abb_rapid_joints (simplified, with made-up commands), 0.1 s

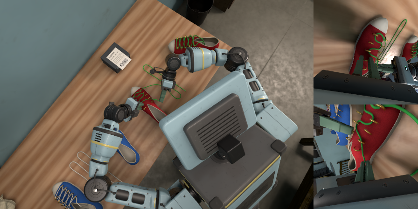R joints 112 29 -83 88 132 -70 5, 478 1 72, -44 69 -57, 46 -37 -80, 3. L joints 127 45 -93 101 117 -63 64, 520 110 81, -7 -57 -82, 28 -80 53, 15. Torso joints 311. Base. Camera 321 182 1175, 14 -13 -98, -64 -77 1
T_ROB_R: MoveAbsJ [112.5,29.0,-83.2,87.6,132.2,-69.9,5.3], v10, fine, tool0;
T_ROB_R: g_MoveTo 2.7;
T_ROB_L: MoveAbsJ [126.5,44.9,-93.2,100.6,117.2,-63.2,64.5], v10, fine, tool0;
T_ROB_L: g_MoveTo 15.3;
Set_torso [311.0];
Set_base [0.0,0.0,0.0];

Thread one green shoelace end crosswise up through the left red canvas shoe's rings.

T_ROB_R: MoveAbsJ [111.4,32.6,-84.0,92.5,135.8,-67.6,8.3], v200, fine, tool0;
T_ROB_R: g_MoveTo 0.0;
T_ROB_L: MoveAbsJ [126.5,44.8,-93.2,100.6,117.2,-63.3,64.5], v10, fine, tool0;
T_ROB_L: g_MoveTo 0.0;
Set_base [-0.1,-0.1,0.0];
